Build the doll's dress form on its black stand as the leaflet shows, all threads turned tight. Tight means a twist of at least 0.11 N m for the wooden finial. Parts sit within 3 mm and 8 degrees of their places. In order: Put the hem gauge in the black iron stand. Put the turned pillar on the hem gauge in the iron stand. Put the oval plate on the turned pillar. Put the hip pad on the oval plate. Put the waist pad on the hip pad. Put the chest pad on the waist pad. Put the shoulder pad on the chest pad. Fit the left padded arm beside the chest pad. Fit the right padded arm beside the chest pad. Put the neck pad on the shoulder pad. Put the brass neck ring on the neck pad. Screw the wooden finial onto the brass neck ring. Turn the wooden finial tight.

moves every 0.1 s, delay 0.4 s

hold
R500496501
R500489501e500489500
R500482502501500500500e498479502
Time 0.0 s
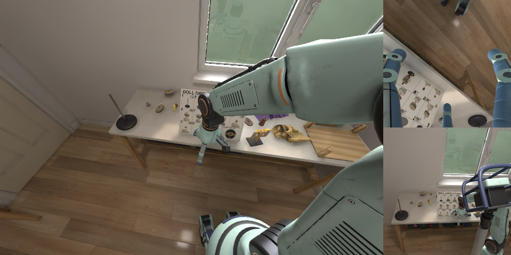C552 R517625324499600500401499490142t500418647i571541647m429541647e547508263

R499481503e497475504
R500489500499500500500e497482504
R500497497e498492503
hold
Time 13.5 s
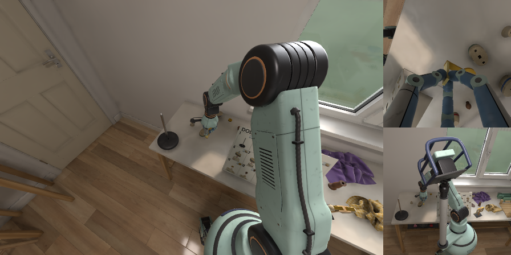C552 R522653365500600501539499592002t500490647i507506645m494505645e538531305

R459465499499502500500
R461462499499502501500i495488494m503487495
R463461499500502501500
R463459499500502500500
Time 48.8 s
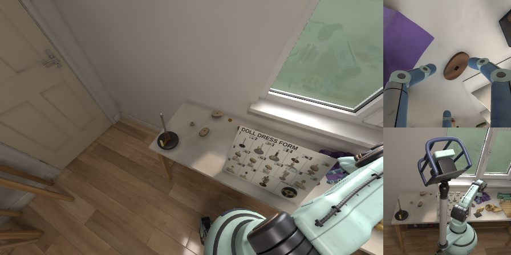C552 R689681314471596497405471486103t500471649i547526649m417548640e636584284

Rt500515492i511506496
Rt500513492i508505497
Ri505503498
Ri505503499
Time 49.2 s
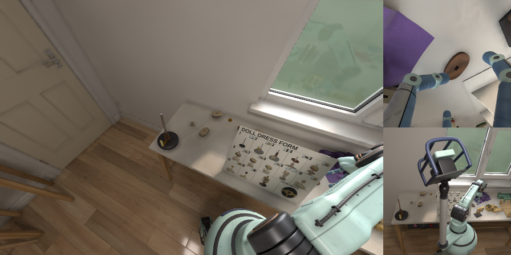C552 R689681314471596497405471486100t500498638i566538646m417548640e636584284

Ri504503499
Ri504503498
Rt500500502i503502499
R498506499i503502499
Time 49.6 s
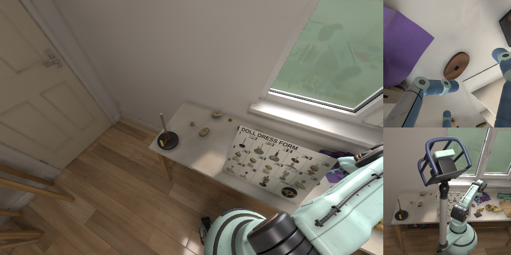C552 R689681314471596497405471486116t500514629i576544642m417548640e636584284

R495514499t500500501i503501499
R493521499i502501499
R493524499
R496521499
R498516500
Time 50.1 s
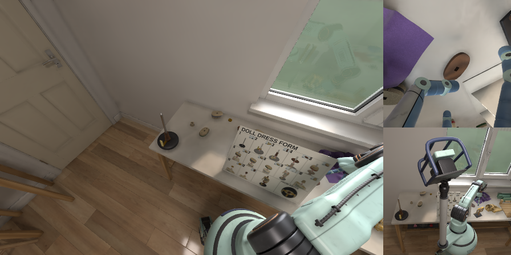C552 R689683314471596497405471486120t500514631i582547641m417548640e636585284

R500509500
hold
R500500500
hold
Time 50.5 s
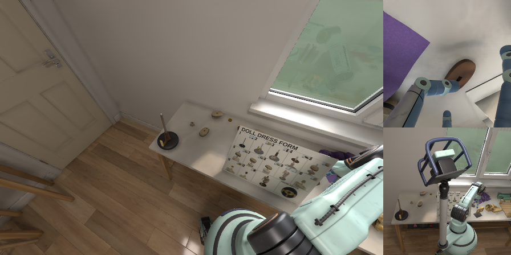C552 R686692314471596496405471486121t500514630i583548640m417548640e636589285

Ri497498502m503499502
Ri494496504m506497504
Ri492495505m508495505
Ri492495505m508495505
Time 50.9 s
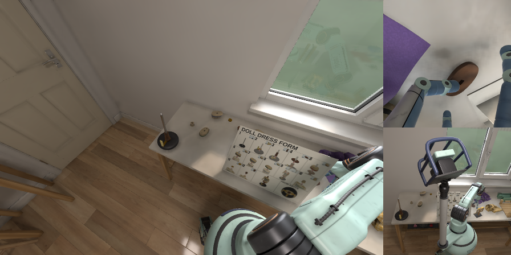C552 R686693314471596497405471486121t500514630i583548640m417548640e636590285

Ri491495505m508495505
Ri491495504m509495504
Ri491495504m509495504
Ri491495504m509495504
Rt500499501i491495503m509495503
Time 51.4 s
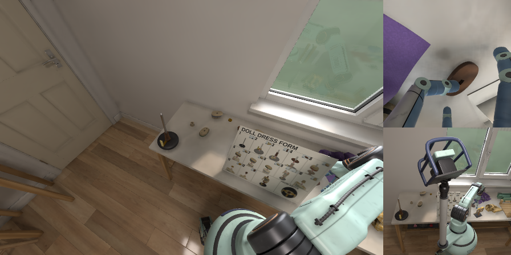C552 R686693314471596497405471486110t500514630i576543645m424544645e636590285

Ri491495503m509495503
Ri491495502m509495502
Ri491495502m509495502
Rt500501498i491495502m509495502
